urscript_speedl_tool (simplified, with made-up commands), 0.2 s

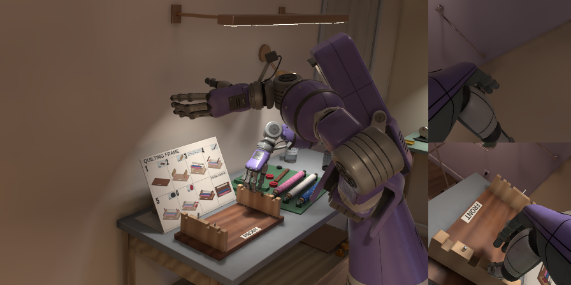R 190 681 1609, -1 100 -1, -63 -1 -78, 26, tips 15 27 125, 21 68 126, 4 68 126, -13 68 121. L -40 216 1073, -76 0 65, 62 -28 73, 96, tips 15 12 123, 21 -106 124, 4 -106 125, -13 -107 122. Base. Camera 805, 1 30 95, 100 -4 0

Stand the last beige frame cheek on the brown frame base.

right: speedl(in_tool([-0.007, 0.029, -0.002, 0.04, -0.01, 0.03]), a=5)
right: rq_move(186)
right: set_thumb([0.000, 0.000, 0.000])
right: set_index([0.000, 0.000, 0.000])
right: set_middle([0.000, 0.000, 0.000])
right: set_ring([0.000, 0.000, 0.000])
left: speedl(in_tool([0.000, 0.000, 0.000, 0.00, 0.00, 0.00]), a=5)
left: rq_move(0)
left: set_thumb([0.000, 0.000, 0.000])
left: set_index([0.000, 0.000, 0.000])
left: set_middle([0.000, 0.000, 0.000])
left: set_ring([0.000, 0.000, 0.000])
set_base([0.000, 0.000, 0.00])
